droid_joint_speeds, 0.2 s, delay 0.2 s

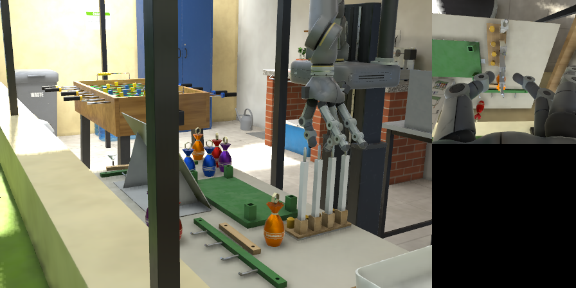R joints -42 32 8 120 -13 31 -48, 362 359 268, 0 5 -100, -5 100 5, 38, tips 0 -32 176, 30 123 159, 0 29 178, -30 123 159. Torso joints 935. Base. Camera 1174 1334 551, -44 -87 -23, -89 45 1

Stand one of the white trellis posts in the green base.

[-0.05, 0.32, -0.06, -0.05, 0.02, -0.31, 0.13, 0.76, 0.000, 0.000, 0.000, 0.000, 0.000, 0.000, 0.000, 0.000, 0.000, 0.000, 0.000, 0.000, 0.001, 0.000, 0.000, 0.00]
